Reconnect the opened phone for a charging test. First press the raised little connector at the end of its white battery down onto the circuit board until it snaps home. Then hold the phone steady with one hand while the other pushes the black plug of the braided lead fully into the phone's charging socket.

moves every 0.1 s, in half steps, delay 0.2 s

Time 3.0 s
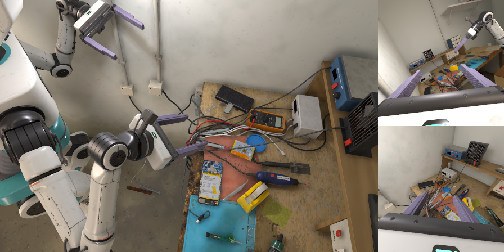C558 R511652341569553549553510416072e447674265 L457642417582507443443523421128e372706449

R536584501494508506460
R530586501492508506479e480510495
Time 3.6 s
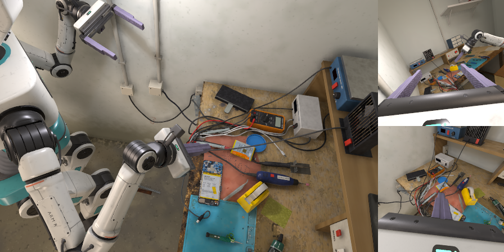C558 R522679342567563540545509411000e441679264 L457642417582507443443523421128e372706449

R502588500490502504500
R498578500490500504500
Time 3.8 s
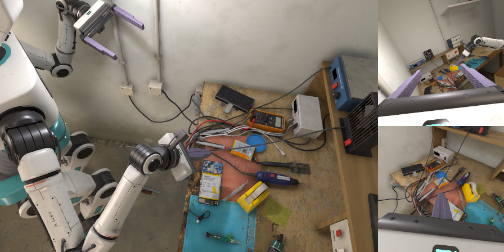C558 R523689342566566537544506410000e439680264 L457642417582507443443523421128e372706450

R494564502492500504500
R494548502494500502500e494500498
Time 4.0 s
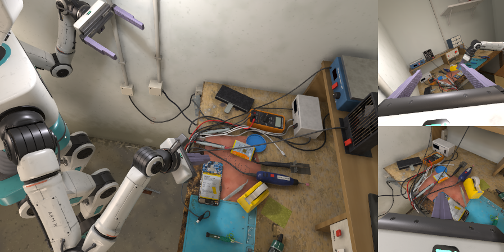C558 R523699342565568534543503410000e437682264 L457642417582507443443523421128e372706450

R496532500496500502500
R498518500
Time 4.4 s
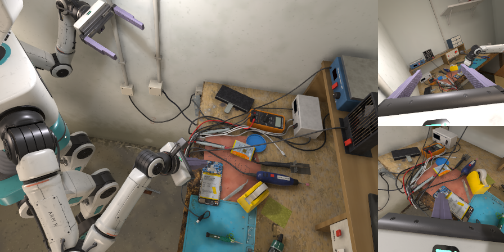C558 R522708342564571531543500410000e436682264 L457642417582507443443523421128e372706450

hold
R500500500
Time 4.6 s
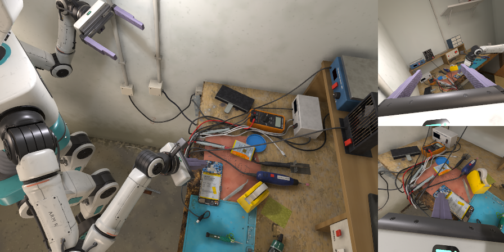C558 R522709342564571530543500410000e436683264 L457642417582507443443523421128e372706450

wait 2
R512502498
R530504493
R548508488
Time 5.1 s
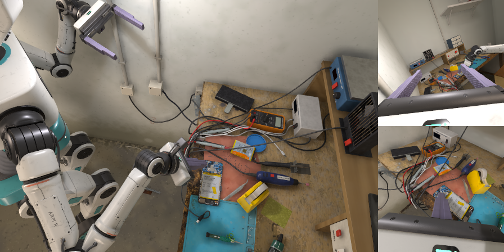C558 R522709342564571530543500410000e436682264 L457642417582507443443523421128e372706450

R562514486
R560522488
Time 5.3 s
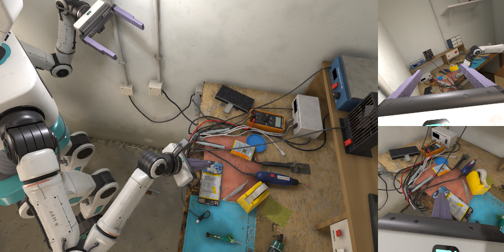C558 R525709341564571530543500410000e437682264 L457642417582507443443523421128e372706450

R546528490
R526528495
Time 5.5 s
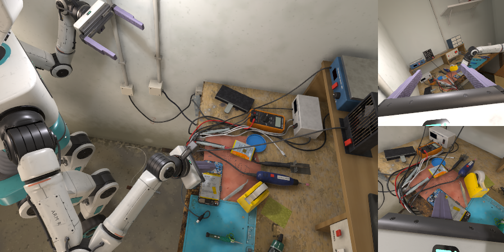C558 R532711340564571530543500410000e440681264 L457642417582507443443523421128e372706450

R512522500
R504518504
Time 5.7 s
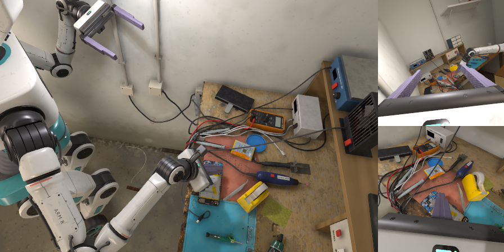C558 R537714338564571530543500410000e442680265 L457642417582507443443523421128e372706450

R502516506
R502512504
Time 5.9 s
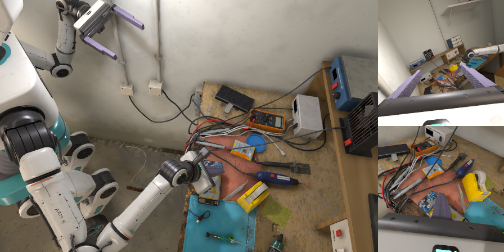C558 R539716338564571530543500410000e443681266 L457642417582507443443523421128e372706450

R500512504
R500512504
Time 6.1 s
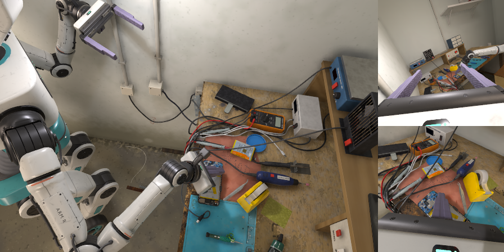C558 R539718339564571530543500410000e443681266 L457642417582507443443523421128e372706450

R500516502
R500518502
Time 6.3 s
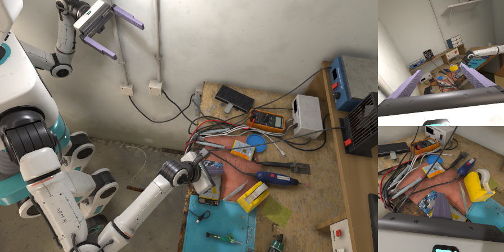C558 R539719339564570530543500410000e443682267 L457642417582507443443523421128e372706450

hold
hold
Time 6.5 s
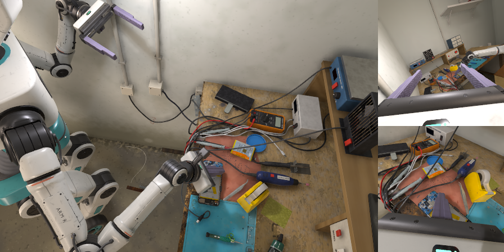C558 R539719340565570531543499410000e443682267 L457642417582507443443523421128e372706449

R494494496500496504500
R492474494498490506540
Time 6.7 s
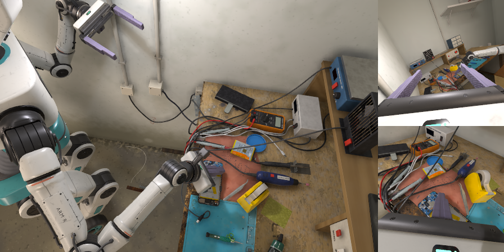C558 R539719340565569531543499410000e443683267 L457642417582507443443523421128e372706449

R496458496498478502540
R492462496498470502540
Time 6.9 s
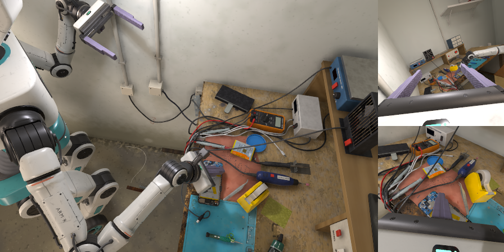C558 R539719340564570532544500410000e442682266 L457642417582507443443523421128e372706449

R492476494500468502540
R492486496500466500540
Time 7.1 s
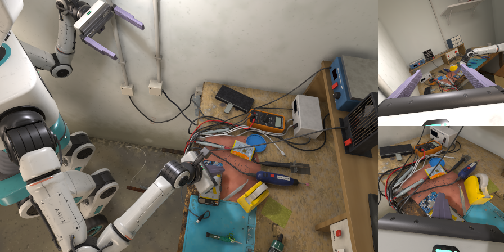C558 R538714339561571536551500414000e443678264 L457642417582507443443523421128e372706450

R490492494500466500540
R490496494498466500540
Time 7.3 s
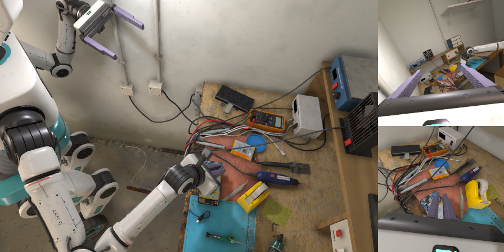C558 R537711339555572543561500421023e443675263 L457642417582507443443523421128e372706450

R490500494498466500540
R490502494498466502500
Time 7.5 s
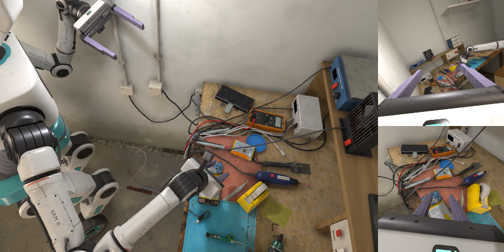C558 R536710338549571550571500430062e442674262 L457642417582507443443523421128e372706450

R488504492498466502500
R488506492498466500500
